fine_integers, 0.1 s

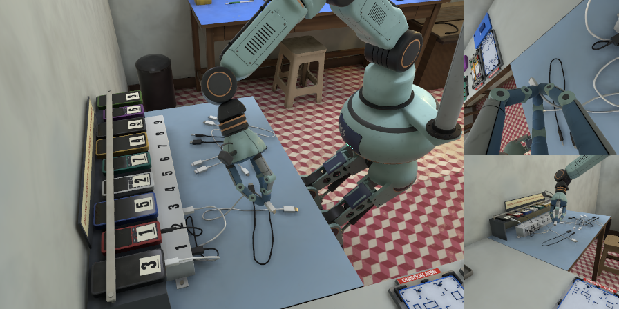R 477 365 109, -22 62 -75, 40 -65 -65, 4, tips 0 -14 142, 7 -4 147, -6 -4 147. Base. Camera 659 833 672, -18 -73 -66, -97 24 0
47749,36465,10882,-23535,-5965,801,397,0,-1400,14232,716,-397,14747,-637,-445,14745,0,0,0

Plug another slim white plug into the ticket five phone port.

49817,35942,12114,-24022,-2424,-849,2147,0,-717,13921,-2116,-1199,12824,2152,-1249,12837,7,12,-1
